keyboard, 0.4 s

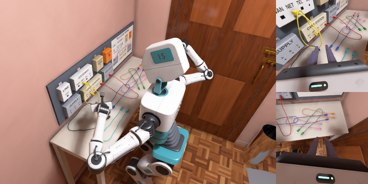R 293 886 1420, -38 87 32, 65 0 76, 31. L -211 962 960, -24 57 79, 96 0 29, 31. Base. Camera 1117, 4 66 75, 100 -6 0

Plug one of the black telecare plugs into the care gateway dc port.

L> a47 f38 w20 k3 e12
